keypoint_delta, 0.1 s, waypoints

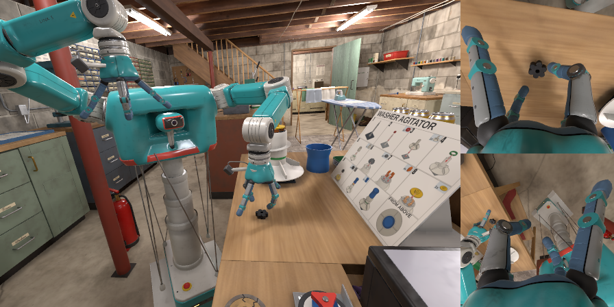R -249 43 508, 0 100 0, -38 1 92, 31, tips 0 -22 124, 92 0 113, 0 22 123, -95 0 110. L 64 326 541, -1 100 0, -71 -1 70, 47, tips 0 30 123, 92 0 112, 0 -30 123, -94 0 110. Base. Camera 380, -2 30 95, 100 8 0

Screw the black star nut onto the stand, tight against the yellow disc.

R500500500500500500500500500i504500496m500500500r499500499 L503524500497499502503499496t500501500i504500496m500499500r498500498 B500500501
